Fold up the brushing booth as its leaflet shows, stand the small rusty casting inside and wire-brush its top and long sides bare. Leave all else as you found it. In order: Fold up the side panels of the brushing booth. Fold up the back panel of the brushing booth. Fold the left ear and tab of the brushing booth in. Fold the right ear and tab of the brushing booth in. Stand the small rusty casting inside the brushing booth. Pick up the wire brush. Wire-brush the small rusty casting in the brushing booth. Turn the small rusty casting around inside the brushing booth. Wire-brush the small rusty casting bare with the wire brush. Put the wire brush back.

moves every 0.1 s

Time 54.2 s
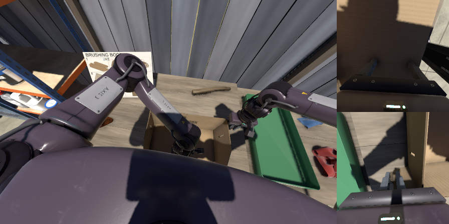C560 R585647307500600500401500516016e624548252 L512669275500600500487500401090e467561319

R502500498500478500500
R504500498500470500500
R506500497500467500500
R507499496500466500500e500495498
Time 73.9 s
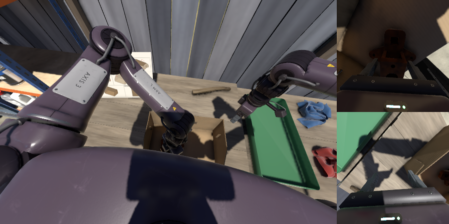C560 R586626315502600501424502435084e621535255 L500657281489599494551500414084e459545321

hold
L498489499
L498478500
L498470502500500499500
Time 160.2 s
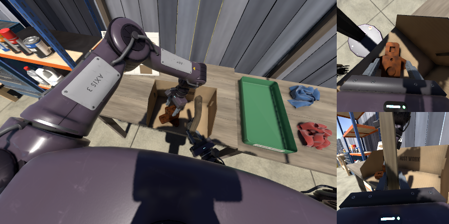C560 R527644305455500589589501545029e612595227 L501645337466592483455500589074e470538317

R485500519 L494498529511500478500e439490515
R477500531 L494503532511500477500e436502512
R472500539 L495504527510500481500e449507506
R475500536 L498506515506499489500
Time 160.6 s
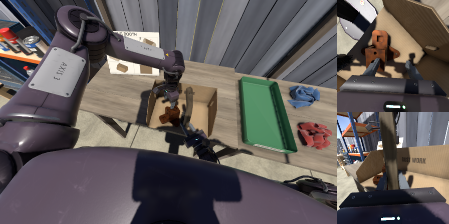C560 R519644318455500589589500545029e606601234 L500645350496600498455500589074e445536322

R481500528 L501507503502500496500
R489499518 L501507498
R494499510 L500509498
hold
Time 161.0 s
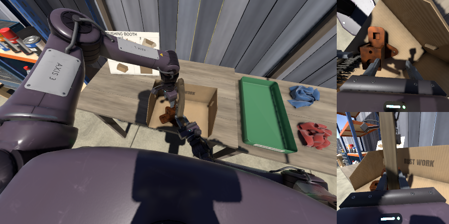C560 R513645328455500589589500545029e601605240 L500646352500600500455500589073e443538323

L500509498
R500500500
hold
R503499502
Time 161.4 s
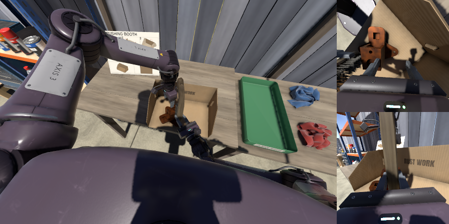C560 R513645329455500589589500545029e601605241 L500646352501600498455502590074e443538323

R517499512
R526499519
R503498510
R472498495
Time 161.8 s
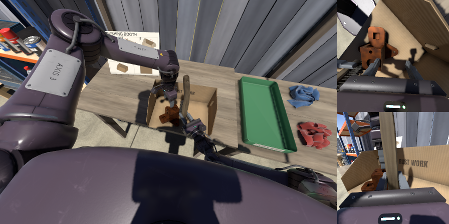C560 R518645333455500589589500545029e603603242 L499646353500600499455501589073e442538324

R454498485
R456497486
R487497502
R520497519
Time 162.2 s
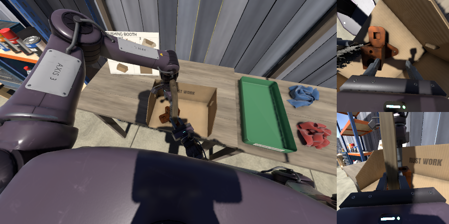C560 R506645327455501589589500545029e597608241 L500646353501600499456501590073e443538324

R539497529
R538497527
R506498510
R472499493
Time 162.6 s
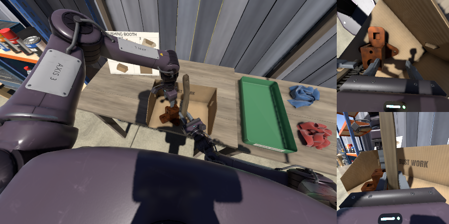C560 R519645334454500589589500546029e603603241 L499646353500600499455501589073e442538323

R453500483
R456499486
R483500499
R521501517
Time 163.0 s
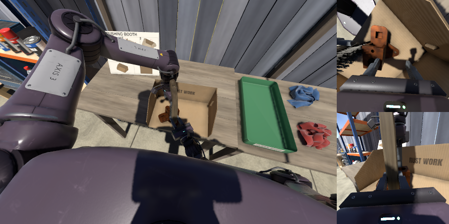C560 R506646327456500590590501544029e597609241 L500646353501600499455501589073e444538324

R540501528
R543502528
R506500508
R471501490
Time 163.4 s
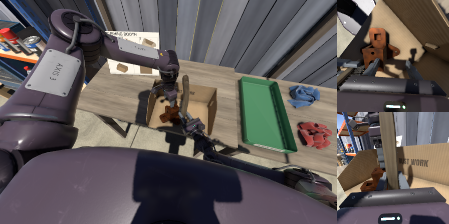C560 R518647334455500589589500545029e601604241 L499646353501600499455501589073e442538323

R453501482
R456500486 L498509497
R484500501
R519501516
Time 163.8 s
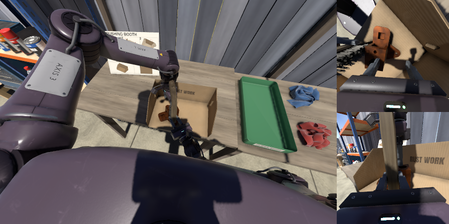C560 R505648328456500590590500544029e595610241 L500646353501600499455501590074e443538324

R542501528
R545501530
R506501507
R472501489
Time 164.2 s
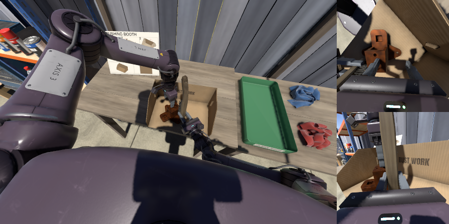C560 R518648336455500589589500545029e599606241 L499646353501600498455502589074e442538323

R454501482
R454501484
R478501496
R523501517
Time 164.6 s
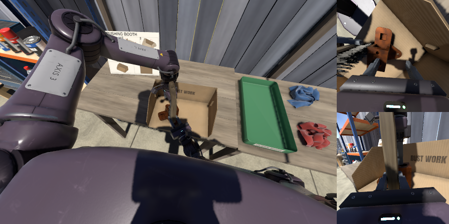C560 R505649330455500589589500545029e594611241 L500646353501600499456502590074e444538324

R543502528
R540501529
R506501511
R473501491
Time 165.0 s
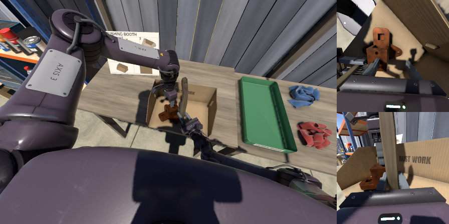C560 R516651336455499589589500545029e598607241 L499646353500600498455502590073e442538323

R454500483
R457499486
R487500501
R517500515
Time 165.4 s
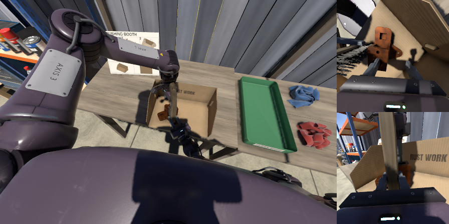C560 R504651331456499590590501544029e592612241 L500646353500600498456502590074e444538324

R541499527
R545499529
R507499509
R472498492
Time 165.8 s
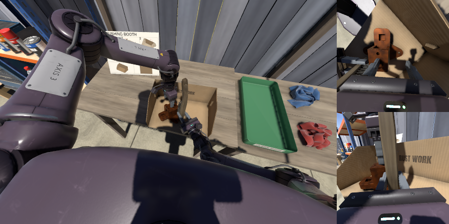C560 R516651337455499589589500545029e597608242 L499646353500600498455501589073e442538323

R453498483
R457498485
R487498502
R515498516
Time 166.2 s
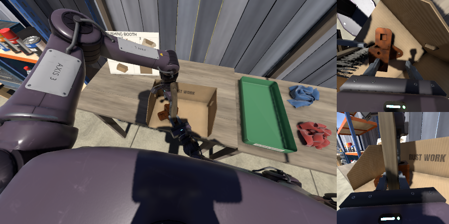C560 R504651332456500590590501544029e591612241 L499646353500600499456501590073e443538324

R538498526
R538498528
R507498512
R474498494
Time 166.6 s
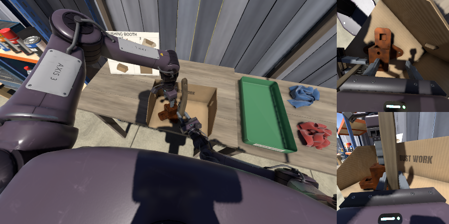C560 R516651338455500589589500545029e597608242 L499646353500600499455501590073e443538323

R454498484
R456498485
R487497501
R521498519
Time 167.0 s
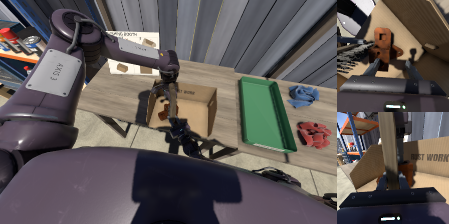C560 R504651332455500589589500545029e591612241 L500646353500600499455501590073e444538324

R540498529
R537498527
R506497511
R473497494
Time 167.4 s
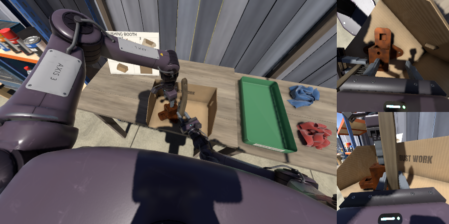C560 R516652339455500589589500545029e597608242 L499646353500600499455501589073e443538324

R454498484
R457498486
R488497502
R519497519
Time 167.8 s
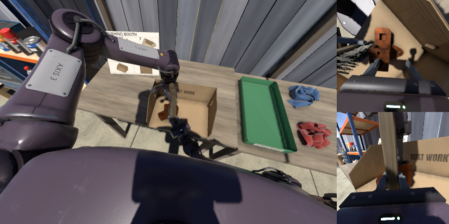C560 R503652332455500589589500545029e591612241 L499646353500600499455501590073e443538324

R539498529
R537498527
R507497511
R474497494
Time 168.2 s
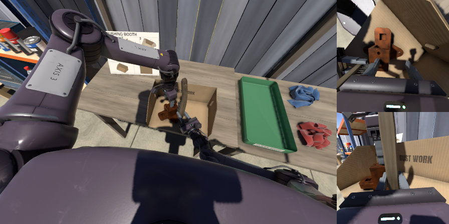C560 R516652338455500589589500545029e596608241 L499646353500600499455501589073e443538323

R454498484
R456498486
R487497502
R520497519
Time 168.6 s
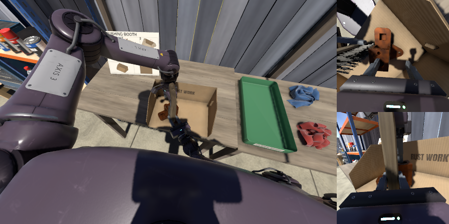C560 R503652332455500589589500545029e591612240 L500646353500600499455501590073e443538324

R540498529
R537498527
R507497511
R473497494
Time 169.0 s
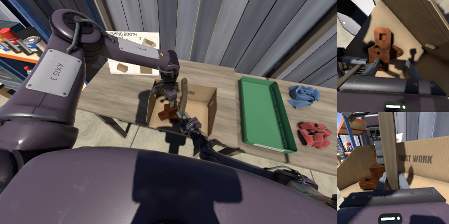C560 R516652339455500589589500545029e596608241 L499646353500600499455501589073e443538324

R453497484
R456497486
R487497502
R517498518
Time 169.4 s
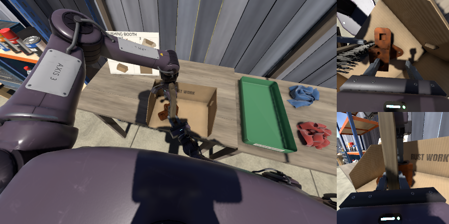C560 R502652332455500589589500545029e590613240 L499646353500600499455501589073e443538324

R522498520
R509497513
hold
hold
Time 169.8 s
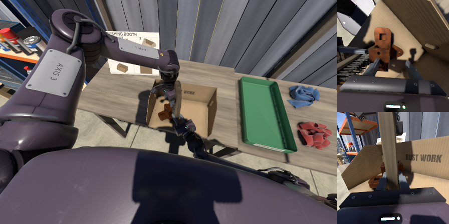C560 R509652335455500589589501545029e593611240 L499646353500600499455501589073e443538324

R481497498
R468497492
R487497502
R520497519
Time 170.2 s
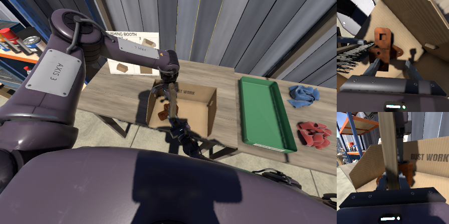C560 R503652332455500589589500545029e591613240 L500646353500600499455501589073e443538324

R539497529
R537498527
R507498511
R473497494
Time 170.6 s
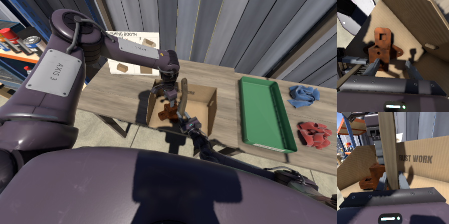C560 R516652338455500589589500545029e596609240 L499646353500600499455501589073e443538323

R453497484
R456497485
R487497501
R520497519
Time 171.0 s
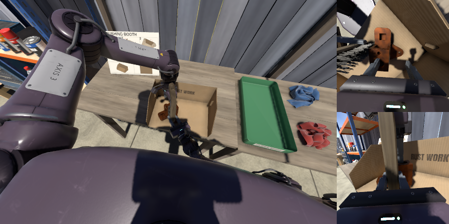C560 R502651332455500589589500545029e590613239 L499646353500600499455501589073e443538324

R540498529
R537498527
R506497511
R473497494
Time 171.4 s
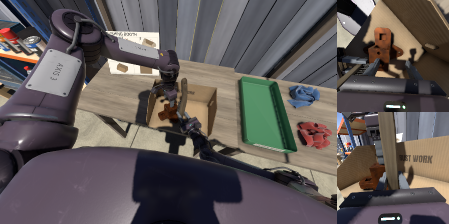C560 R515652338455500589589500545029e596609240 L499646353500600499455501589073e443538323

R454497484
R456497485e477513503
R487497501e493503506
R518498517e511492507
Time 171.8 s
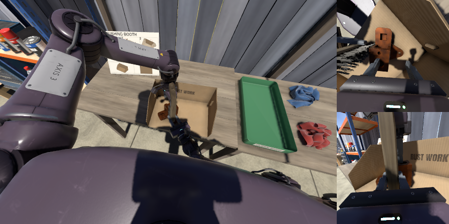C560 R503651332456500590590501544029e590613240 L500646353500600499455501590073e444538324

R540498528e519486508
R538497527
R507497512
R472498494
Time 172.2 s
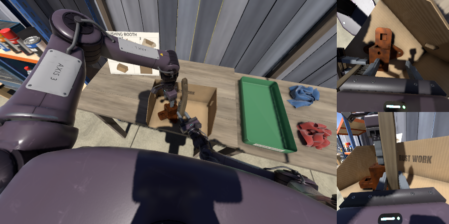C560 R516652338455500590590500545029e596609241 L499647353500600499455501589073e443538323

R452498484
R456497485
R488497501
R522498518
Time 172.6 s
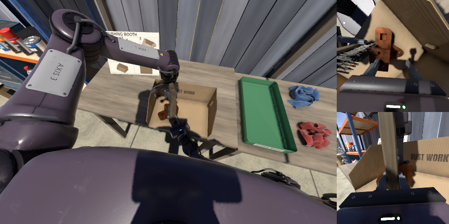C560 R503652332456500590590500544029e590613240 L500646353501600499455501589073e444538324

R541498528
R537497527
R507497511
R472497494
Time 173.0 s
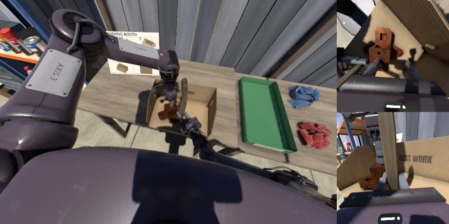C560 R516652339455500589589500545029e596609240 L499646353500600499455501589073e443538323

R453498484
R457497485
R488497501
R521498517
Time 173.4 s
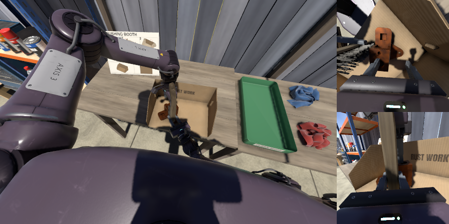C560 R503652332455500589589500545029e590613239 L500646353501600499455501589073e444538324

R540498527
R537498526
R507497511
R473497494
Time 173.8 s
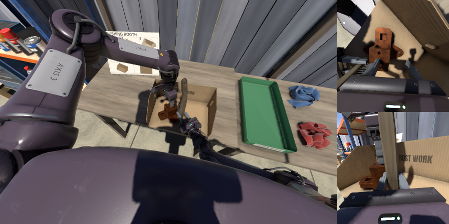C560 R515652338455500589589500545029e596609240 L499646353500600499455501589073e443538323

R455497483
R454497481e477514502
R459498483e477512502
R464499486e477511501
